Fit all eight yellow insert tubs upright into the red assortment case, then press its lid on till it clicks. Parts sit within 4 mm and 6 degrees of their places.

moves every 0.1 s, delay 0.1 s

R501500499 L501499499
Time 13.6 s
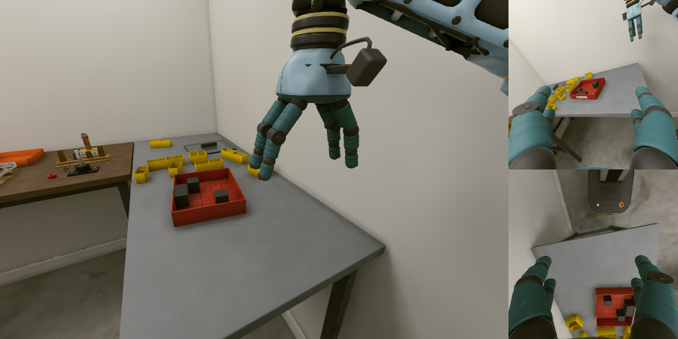C524 R516522316500600500404500471112t519434631i519566631m481566631r481434631e575505285 L388520282567515573564539434112t519566631i519434631m481434631r481566631e374580218 E483524

R501499499 L501498499
R501496499e500496500 L501495499e500496500
R502491499e500492500 L502491499e500492500
R502486499e500487501 L502486499e500487500
R502482499e500482501 L502482499e500482500
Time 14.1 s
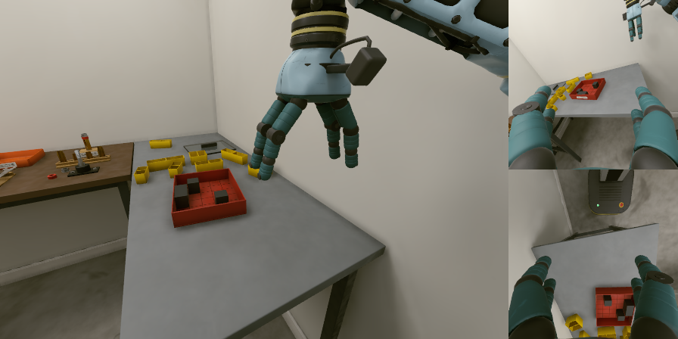C524 R516522316500600500404500471112t519434631i519566631m481566631r481434631e575504285 L388519282567515573564539434112t519566631i519434631m481434631r481566631e374579218 E483524

R501477499e500477501 L501477499e500477500
R501473499e499473500 L501472500e500473500
R501468499e497471499 L501467500e499468500
R502467499e497471499 L502466499e498467499
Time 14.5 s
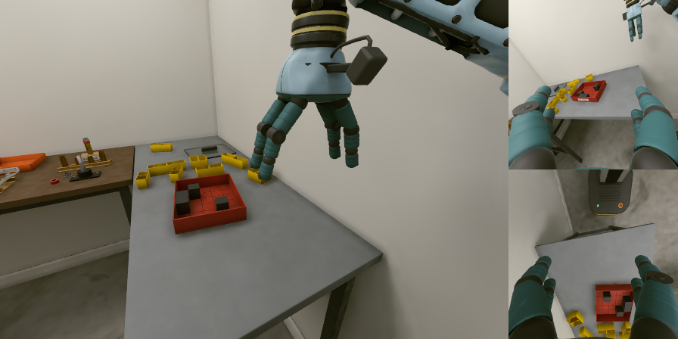C524 R516522316500600500404500471112t519434631i519566631m481566631r481434631e575503285 L388519282567515573564539434112t519566631i519434631m481434631r481566631e374578218 E483524

R502469500e498472500 L502468499e499470500
R502470500e499472500 L502470499e499471500
R501472500e499472500 L502471499e500472500
R501472499e499472500 L501471499e500472500
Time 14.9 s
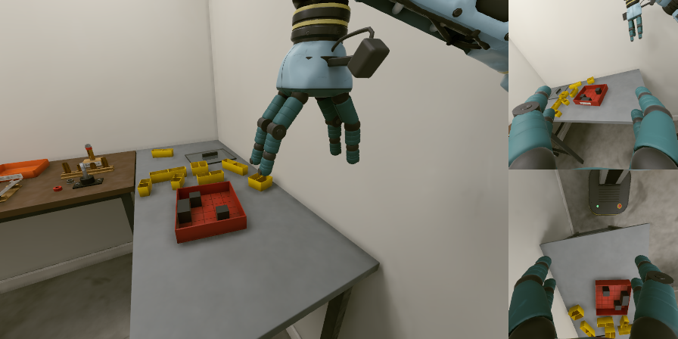C524 R516521316500600500404500471112t519434631i519566631m481566631r481434631e574503285 L388518282567515573564539434112t519566631i519434631m481434631r481566631e374577218 E483524

R501473499e500473501 L501473499e500473500
R502472499e500473501 L501472499e500473500
R502473499e500473501 L502473499e500473500
R502472499e500473500 L502471499e500472500
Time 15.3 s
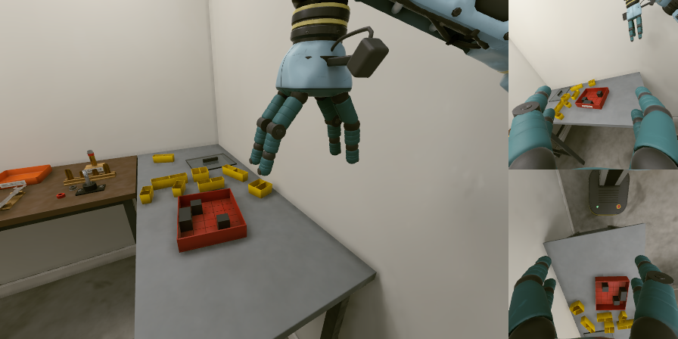C524 R516521316500600500404500471112t519434631i519566631m481566631r481434631e574503285 L388518282567515573564539434112t519566631i519434631m481434631r481566631e374577218 E483524

R502473499e500473500 L502472499e500473500
R502473499e500473500 L502472499e500473501
R501474499e500473501 L502473499e500474501
R501472499e499473501 L502472499e500472500
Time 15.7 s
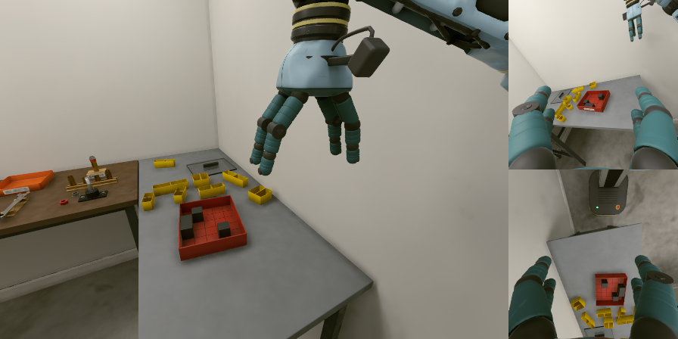C524 R516521316500600500404500471112t519434631i519566631m481566631r481434631e574503285 L388518282567515573564539434112t519566631i519434631m481434631r481566631e374577218 E483524

R501472499e500473501 L501472500e500472500
R502471499e499472500 L501471499e500471500
R502472499e500472500 L501472499e500472500
R502472499e500472500 L502471499e500472500
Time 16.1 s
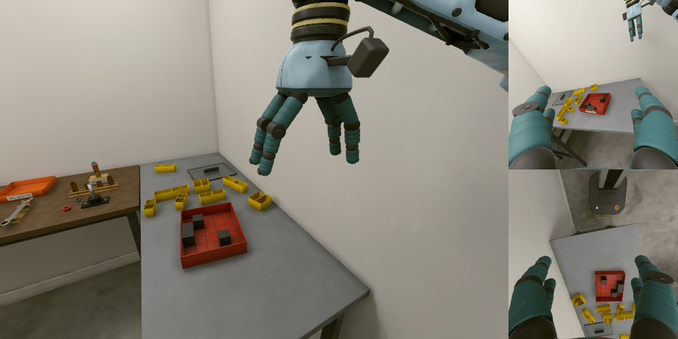C524 R516521316500600500404500471112t519434631i519566631m481566631r481434631e574503285 L388518282567515573564539434112t519566631i519434631m481434631r481566631e374577217 E483524

R502473499e500472501 L502472499e500473500
R502472499e500472501 L502471499e500472501
R502472499e500472501 L502471499e500472501
R501471499e499471500 L502470499e500471500
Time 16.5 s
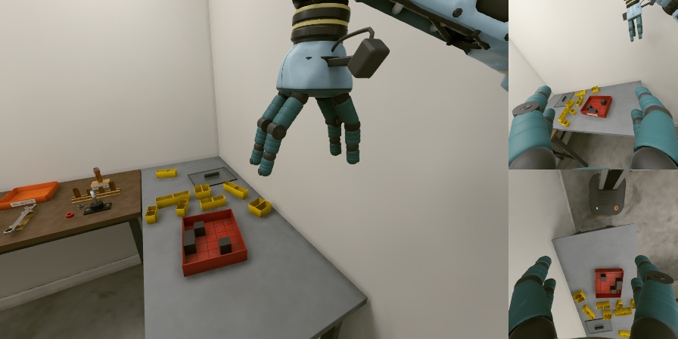C524 R516521316500600500404500471112t519434631i519566631m481566631r481434631e574503285 L388518282567515573564539434112t519566631i519434631m481434631r481566631e374577218 E483524

R501471499e499472500 L502471499e500471500
R502472499e499472500 L502472499e500473500
R502473499e500473501 L502473499e500473500
R502472499e500473501 L502472499e500472500
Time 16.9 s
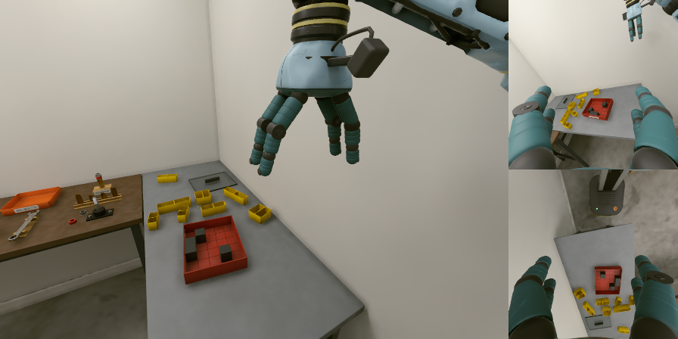C524 R516521316500600500404500471112t519434631i519566631m481566631r481434631e574503285 L388518282567515573564539434112t519566631i519434631m481434631r481566631e374577218 E483524

R502472499e500472501 L502471499e500472500
R502471499e499472500 L501470499e500471501
R502472499e499472500 L501471499e500472501
R502475499e501474501 L502474499e501475501
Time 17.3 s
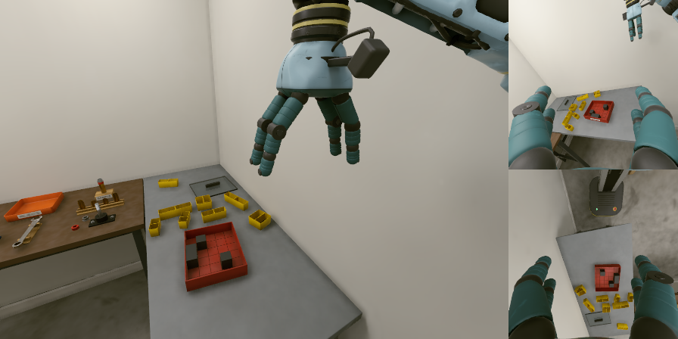C524 R516521316500600500404500471112t519434631i519566631m481566631r481434631e574503285 L388518282567515573564539434112t519566631i519434631m481434631r481566631e374577218 E483524

R501479499e503475502 L502479499e502479501
R502484499e503480502 L502484499e502484501
R502489499e501487501 L502489499
hold
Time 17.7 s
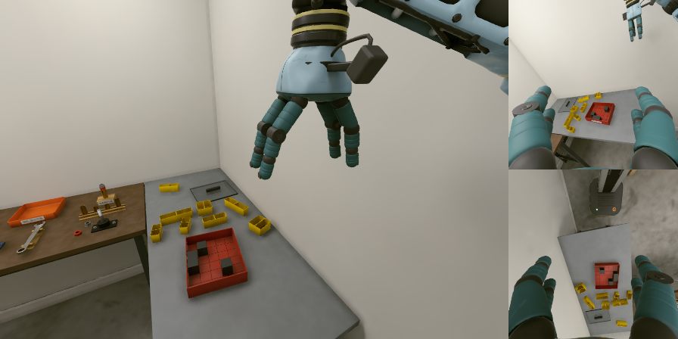C524 R516522316500600500404500471112t519434631i519566631m481566631r481434631e575504285 L388520282567515573564539434112t519566631i519434631m481434631r481566631e374580218 E483524

hold
hold
L501498499
hold
hold
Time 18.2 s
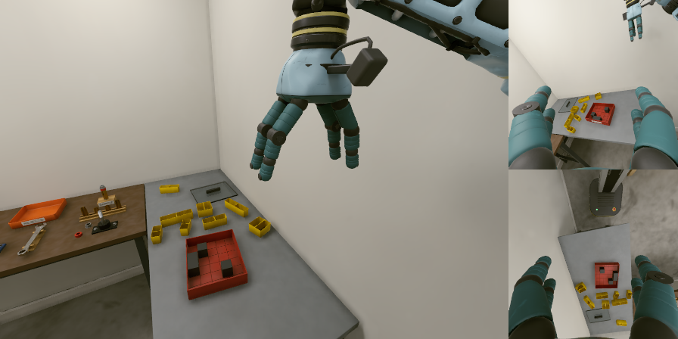C524 R516522316500600500404500471112t519434631i519566631m481566631r481434631e575505285 L388520282567515573564539434112t519566631i519434631m481434631r481566631e374580218 E483524

hold
E507510
E523535
E543568
E560594
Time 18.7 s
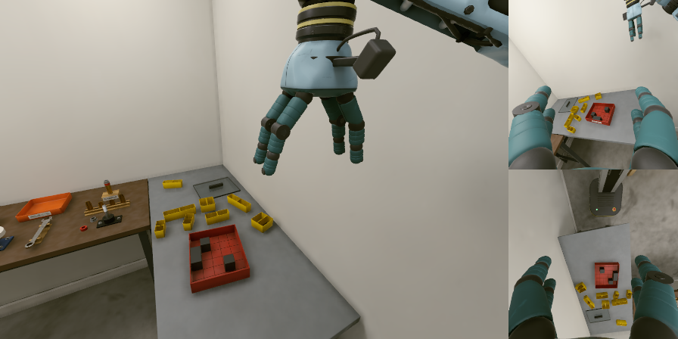C528 R520521316500600500403500476112t519434631i519566631m481566631r481434631e578503281 L391518288570515570561539431112t519566631i519434631m481434631r481566631e374578224 E485528

E566603
E558591
E539561
hold
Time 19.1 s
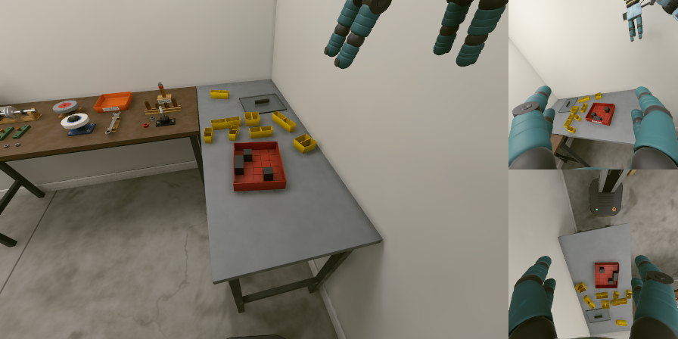C551 R542512312500600500400500502112t519434631i519566631m481566631r481434631e589495264 L410510318585515550541539418112t519566631i519434631m481434631r481566631e377570261 E500551

hold
hold
hold
hold
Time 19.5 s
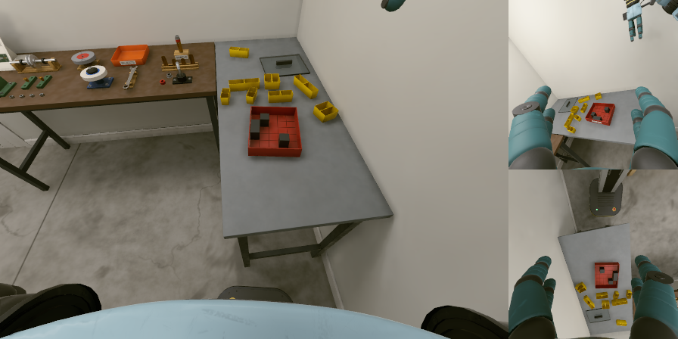C555 R545511311500600500400500506112t519434631i519566631m481566631r481434631e590494261 L414508323588515546538539416112t519566631i519434631m481434631r481566631e379569267 E503556

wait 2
L503499499499500499500
L507498500496501496500
L513497502492502490500
L519495504486504483500e502505500
L526494506478506476500e502508497
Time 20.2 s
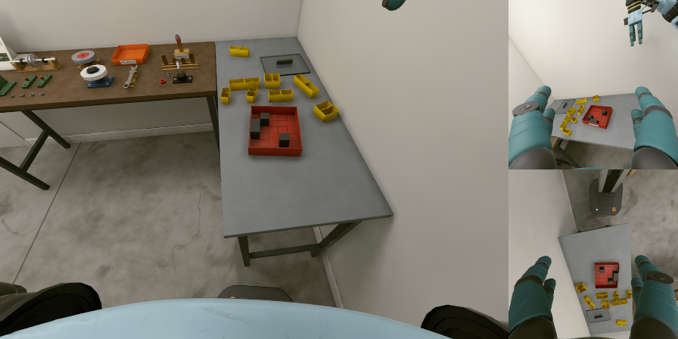C555 R545511311500600500400500506112t519434631i519566631m481566631r481434631e590494261 L417508324590510543539528412112t519566631i519434631m481434631r481566631e379570268 E503556

L531492508470508470500e503510497
L534491509462511463500e505513498
L536490511454515457500e506516498
L534491515445519451500e507519496
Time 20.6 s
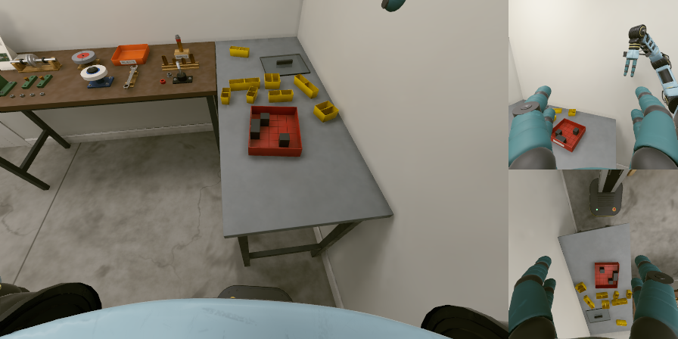C555 R545512311500600500400500506112t519434631i519566631m481566631r481434631e590494261 L427505327594490533530478407112t519566631i519434631m481434631r481566631e380573267 E503556

L531493520435523446500e508521495
L525498526426527442500e509523493
L519506533419532438500e510524490
L514518542413536434500e510525488
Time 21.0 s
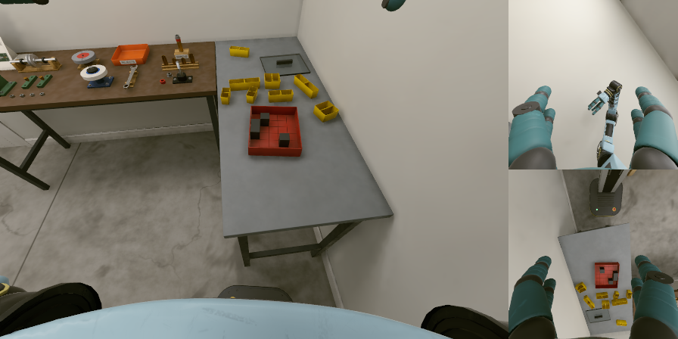C555 R545511311500600500400500506112t519434631i519566631m481566631r481434631e590494261 L436503335585456528472416453112t519566631i519434631m481434631r481566631e382580264 E503556

L510534550409540430500e511525486
R501500499 L508555556405541425500e511525483
L509577557404541422500e511524481
L514600553403538419500
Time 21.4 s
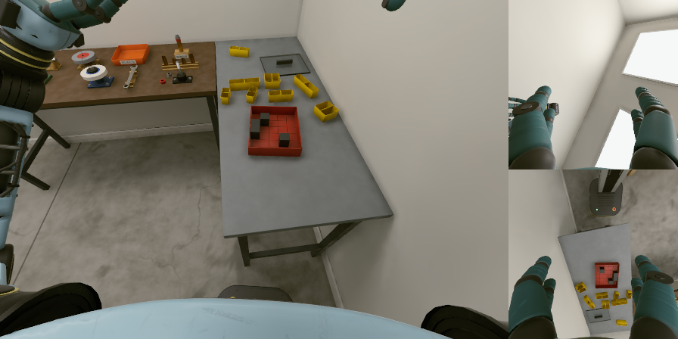C555 R545511311500600500400500506112t519434631i519566631m481566631r481434631e590494261 L438517353557439555420472553112t519566631i519434631m481434631r481566631e386588259 E503556

L521621542404533417500
L530637525404527418500e511518476
L539646504406519421500e509515475
L546645481409511427500e507511476
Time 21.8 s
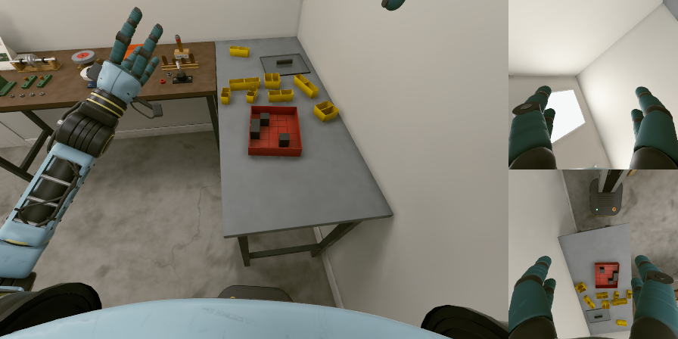C555 R545511311500600500400500506112t519434631i519566631m481566631r481434631e590494261 L446559365540478589474590535112t519566631i519434631m481434631r481566631e390595251 E503556

L550638459412503434500e507510477
L551625442417498443500e507508479
L550609429423494452500e506507481
L546590424430493462500e505505483
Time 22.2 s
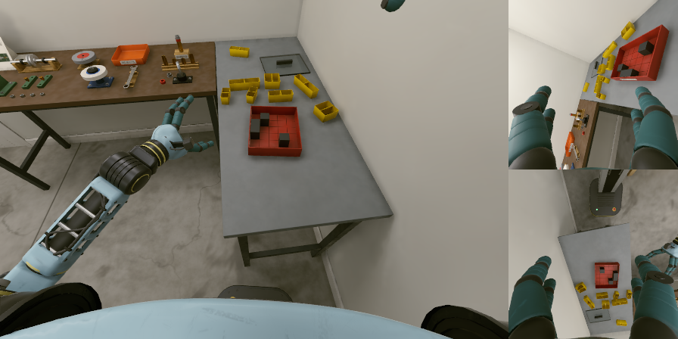C555 R545512311500600500400500506112t519434631i519566631m481566631r481434631e590494261 L462603350546534582540575447112t519566631i519434631m481434631r481566631e393599243 E503556

L540571424438492470500e504504486
L532553430448493478500e503502489
L525538441458494485500e503502492
L517525456470496491500e502502495
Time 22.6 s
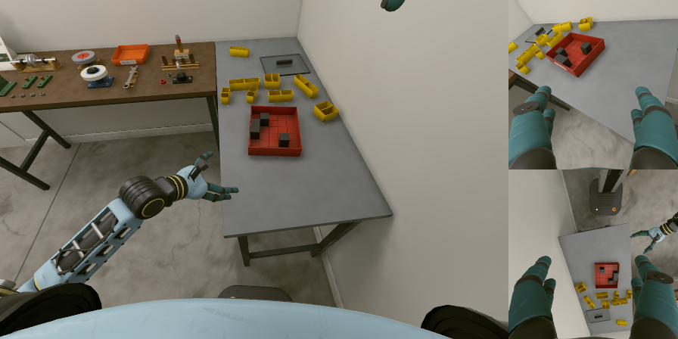C555 R545512311500600500400500506112t519434631i519566631m481566631r481434631e590494262 L473624326555564554560516421112t519566631i519434631m481434631r481566631e394600238 E503556

L511513472481497495500e501501498
L505506486e500501501
Le500500502
L500500499
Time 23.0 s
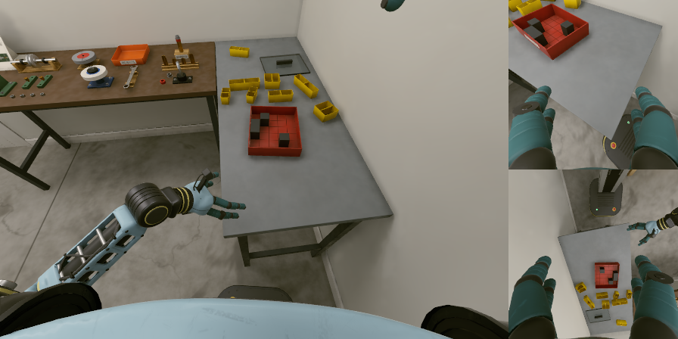C555 R545511311500600500400500506112t519434631i519566631m481566631r481434631e590494262 L476628319556570545562500422112t519566631i519434631m481434631r481566631e395600238 E503556

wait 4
L500499499
hold
L500499498
hold
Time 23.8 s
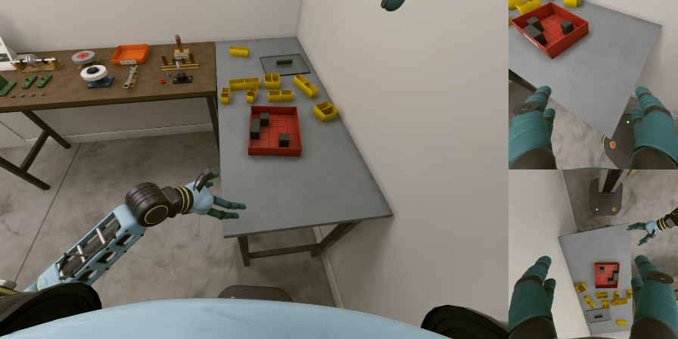C555 R545512311500600500400500506112t519434631i519566631m481566631r481434631e590494262 L476628319556570545562500422112t519566631i519434631m481434631r481566631e395600238 E503556

hold
L500499499
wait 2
B500502500
B501508499
B502516497
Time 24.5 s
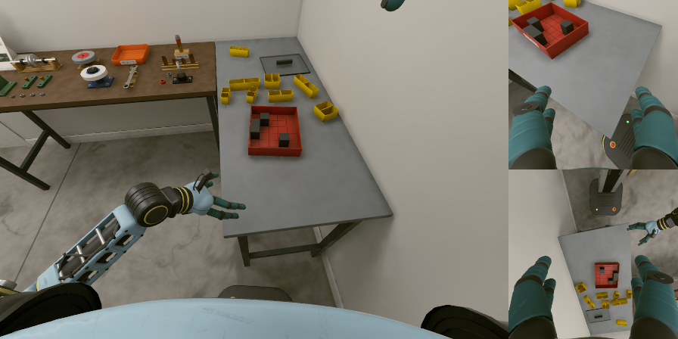C555 R545512311500600500400500506112t519434631i519566631m481566631r481434631e589494262 L476628319556570545562500422112t519566631i519434631m481434631r481566631e393600238 E503556

R496499499 B503523496
B503530495
B504537494
B505543492
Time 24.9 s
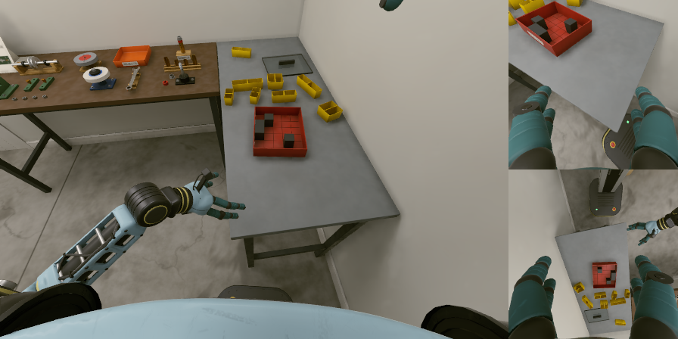C555 R545512311500600500400500506112t519434631i519566631m481566631r481434631e587494262 L475628319556570545562500422112t519566631i519434631m481434631r481566631e392600238 E503556

B506548491
B507552491
B507557491
B507560490
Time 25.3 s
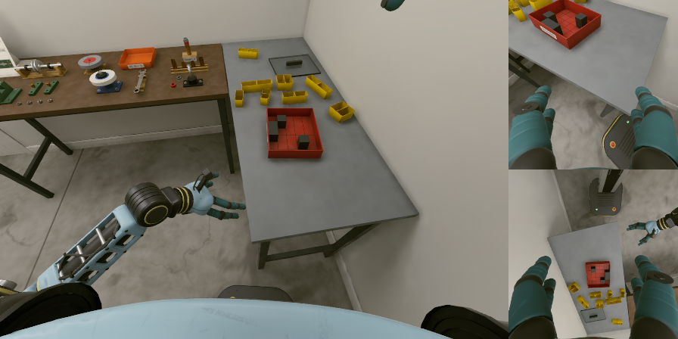C555 R545512311500600500400500506112t519434631i519566631m481566631r481434631e586494262 L476628319556570545562500422112t519566631i519434631m481434631r481566631e391600239 E503556

B507563489
B508565489
B508566488
B508566488
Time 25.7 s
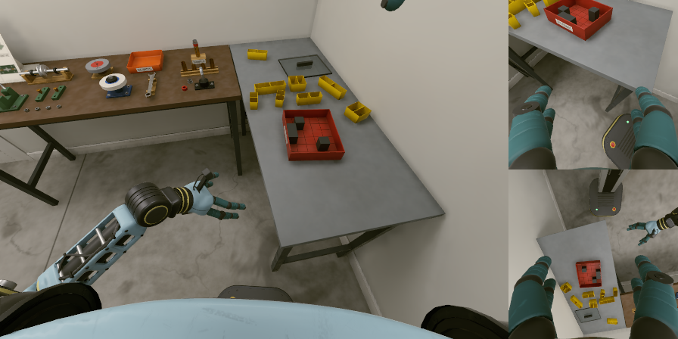C555 R545511311500600500400500506112t519434631i519566631m481566631r481434631e590494262 L476628319556570545562500422112t519566631i519434631m481434631r481566631e395600238 E503556

B508566489
B508564489
B508562489
B507559490
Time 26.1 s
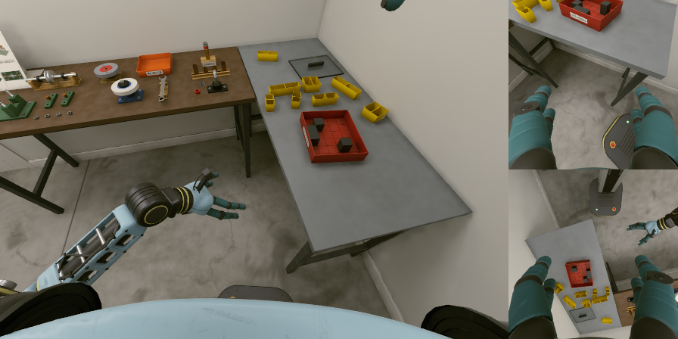C555 R545511311500600500400500506112t519434631i519566631m481566631r481434631e587494262 L476628319556570545562500422112t519566631i519434631m481434631r481566631e392600239 E503556

B507555491
B506550492
B505544492
B505539493
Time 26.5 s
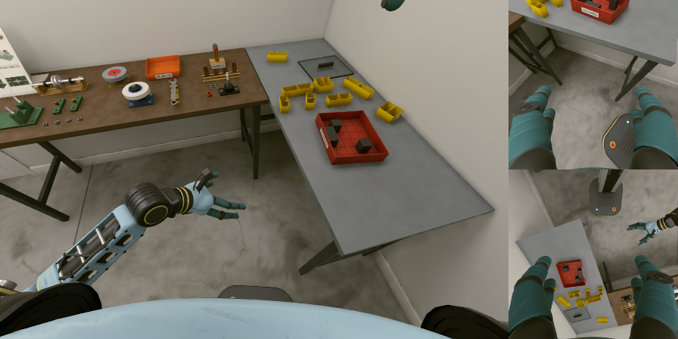C555 R545511311500600500400500506112t519434631i519566631m481566631r481434631e589494261 L476628319556570545562500422112t519566631i519434631m481434631r481566631e394600238 E503556

B504532494
B503526496
B502519497
B501512498
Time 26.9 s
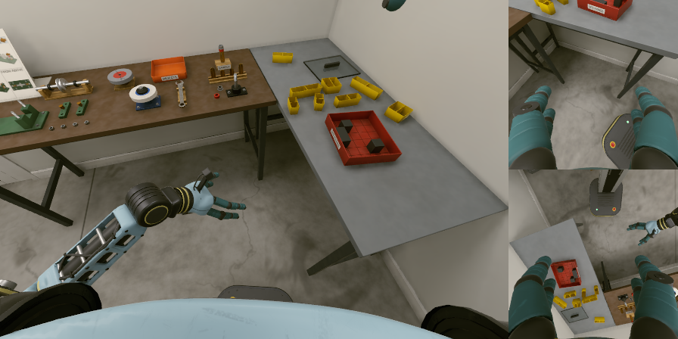C555 R545511311500600500400500506112t519434631i519566631m481566631r481434631e590494261 L476628319556570545562500422112t519566631i519434631m481434631r481566631e395601238 E503556

hold
hold
hold
hold
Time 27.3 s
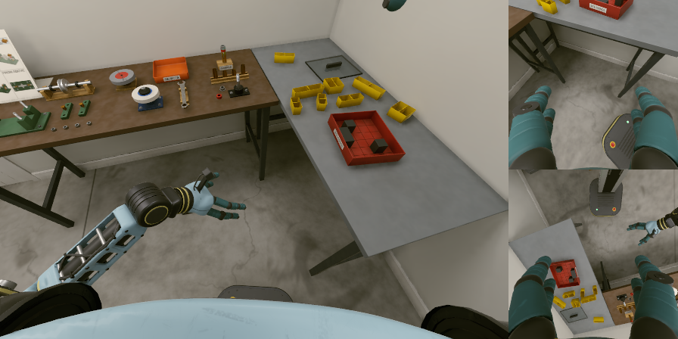C555 R545511311500600500400500506112t519434631i519566631m481566631r481434631e590494262 L476628319556570545562500422112t519566631i519434631m481434631r481566631e395600238 E503556

hold
hold
hold
hold
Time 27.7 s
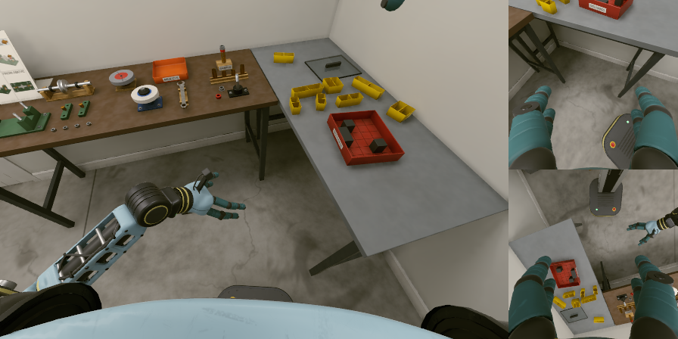C555 R545511311500600500400500506112t519434631i519566631m481566631r481434631e590494262 L476628319556570545562500422112t519566631i519434631m481434631r481566631e395600238 E503556

hold
hold
hold
hold
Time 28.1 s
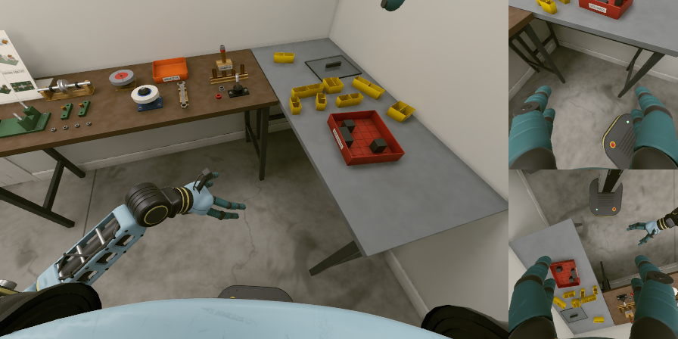C555 R545511311500600500400500506112t519434631i519566631m481566631r481434631e590494262 L476628319556570545562500422112t519566631i519434631m481434631r481566631e395600238 E503556

hold
R500501499500499501500
R500503499500497505500e504501497
R499507500499493510500e509503493
R497510500500489516500e515505489
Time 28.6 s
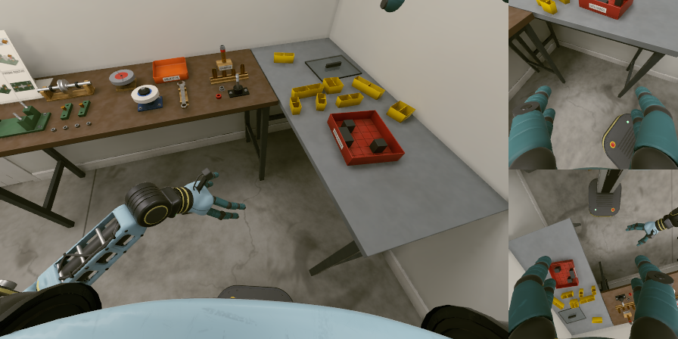C555 R545512312496600500400496503112t519434631i519566631m481566631r481434631e591494261 L476628319556570545562500422112t519566631i519434631m481434631r481566631e395600238 E503556

R496513501500486523500e521508485
R494514503502484531500e526511481
R492513505505483539500e530515477
R490509508510484547500e535521473
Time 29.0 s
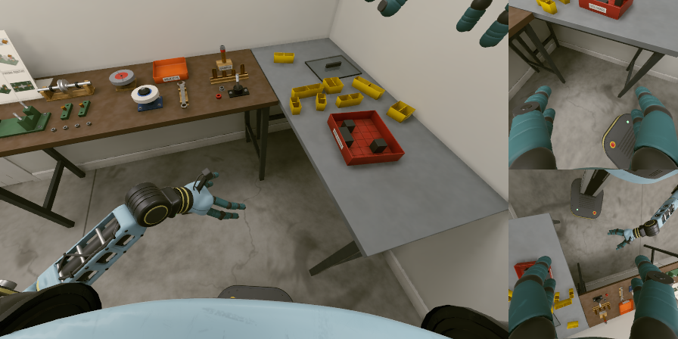C555 R542517313466594498407466486112t519434631i519566631m481566631r481434631e599497255 L476628319556570545562500422112t519566631i519434631m481434631r481566631e395600238 E503556

R491503513515488555500e538528471
R496495521521496561500e540535469
R505489531524506565500e540543469
R519489542526519566500e539551471
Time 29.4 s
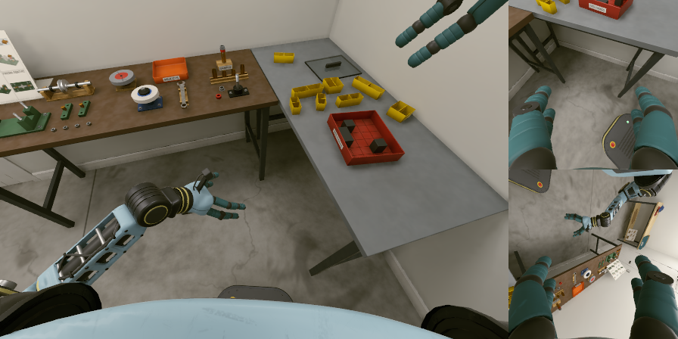C555 R539516319416554508447422466112t519434631i519566631m481566631r481434631e611507246 L476628319556570545562500422112t519566631i519434631m481434631r481566631e395600238 E503556

R533502552522531562500e537561475
R535542553513534551500e535575486
R525590541502531538500e529590496
R516620529494530528500e522600493
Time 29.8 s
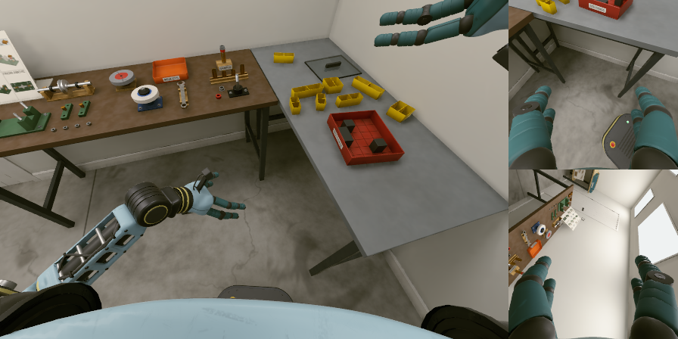C555 R548524336410492542489409459112t519434631i519566631m481566631r481434631e622529241 L476628319556570545562500422112t519566631i519434631m481434631r481566631e394600238 E503556

R518626521485534524500e509606482
R520627512475538520500e496603469
R516630498464536515500e484595456
R514630495451531519500
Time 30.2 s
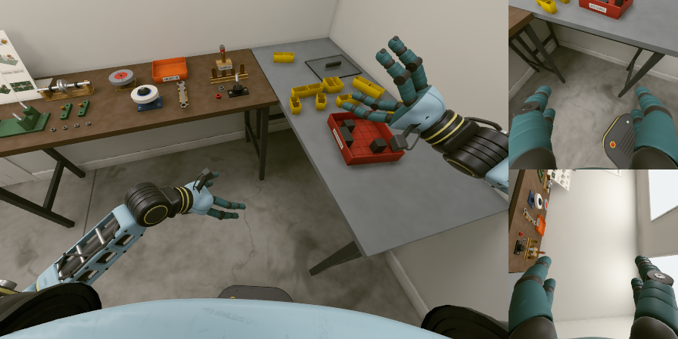C555 R555565343437485576502402482112t519434631i519566631m481566631r481434631e623563232 L476628319556570545562500422112t519566631i519434631m481434631r481566631e394600237 E503556

R507621503438523533500
R486606513431515546500e453583499
R455590517433508548500e448576524
R427572515440503541500e445566541
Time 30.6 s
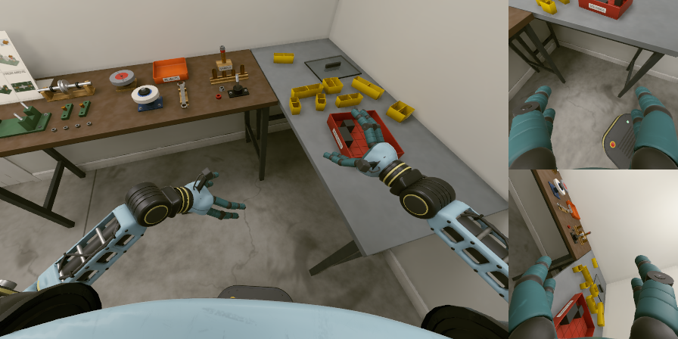C555 R554603347453521586545422544112t519434631i519566631m481566631r481434631e609590229 L476628319556570545562500422112t519566631i519434631m481434631r481566631e394601238 E503556

R411553511447501531500e445552553
R407536506453501521500e446538559
R410521502458501513500e449525560
R417510498464502507500e452515558
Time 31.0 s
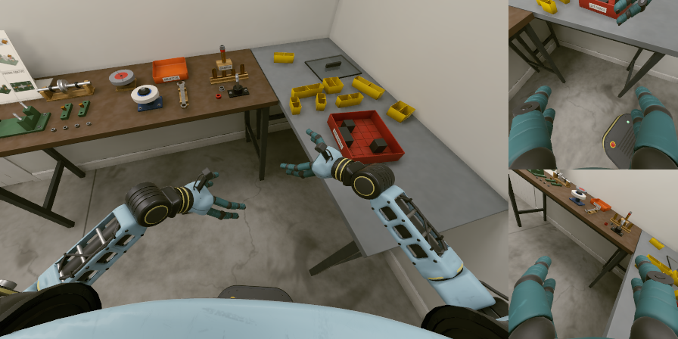C555 R525619349443548566562473573112t519434631i519566631m481566631r481434631e592605245 L476628319556570545562500422112t519566631i519434631m481434631r481566631e395600238 E503556

R428502496471503502500e457506553
R441497495477504499500e463500546
R453494494483503497500e469497538
R466493494488503497500e476496529
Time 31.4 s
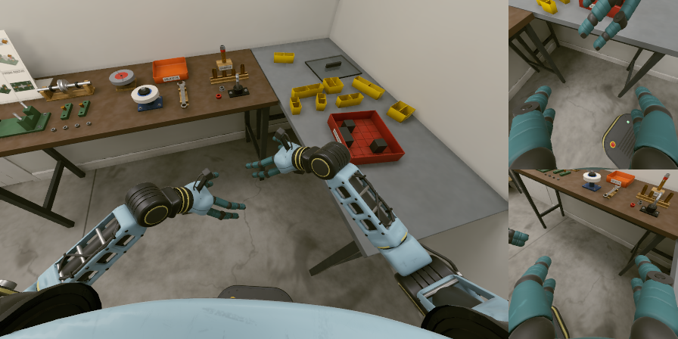C555 R502619347444566551566497575112t519434631i519566631m481566631r481434631e579607261 L476628319556570545562500422112t519566631i519434631m481434631r481566631e395600237 E503556

R478494496492502497500e483496520
R488496497e491497511
hold
hold
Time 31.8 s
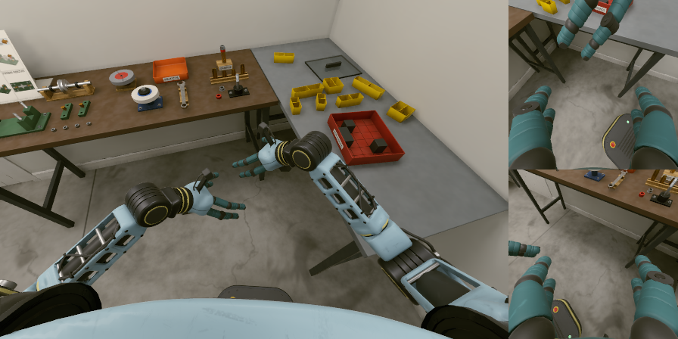C555 R498618346447570548567500575112t519434631i519566631m481566631r481434631e575606266 L476628319556570545562500422112t519566631i519434631m481434631r481566631e395600237 E503556

hold
R501499499
hold
hold
R501498498
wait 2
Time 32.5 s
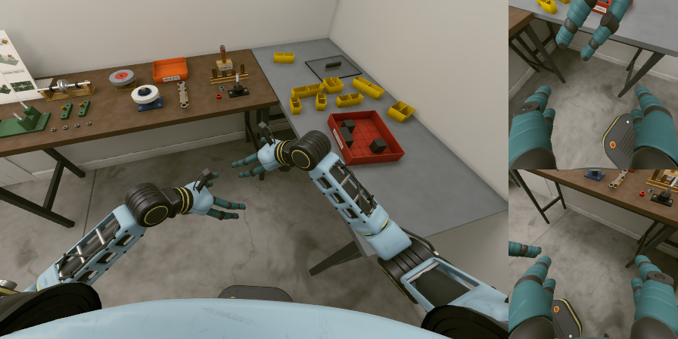C555 R498618346447570548567500575112t519434631i519566631m481566631r481434631e575606266 L476628319556570545562500422112t519566631i519434631m481434631r481566631e395600237 E503556

R501499499
hold
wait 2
B503501498
B509502495
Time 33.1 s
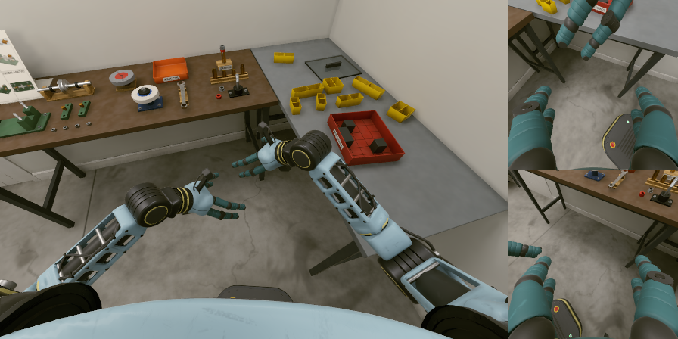C555 R498618346446570548567500575112t519434631i519566631m481566631r481434631e575606266 L476628319556570545562500422112t519566631i519434631m481434631r481566631e395600238 E503556

B515503492
B520504489
B526505485
B532506482
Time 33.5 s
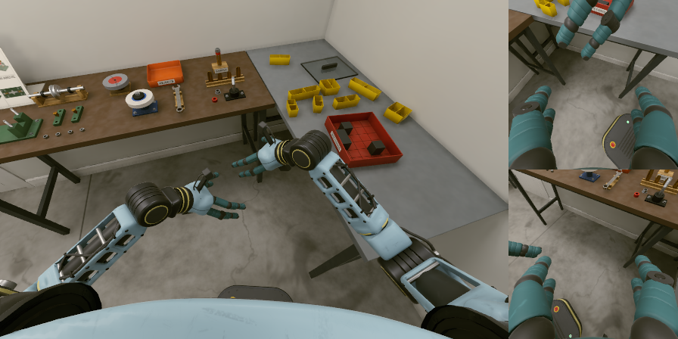C555 R498618347447570548567500575112t519434631i519566631m481566631r481434631e575606266 L476628319556570545562500422112t519566631i519434631m481434631r481566631e395601236 E503556

B537507480
B541508478
B545509475
B549510472
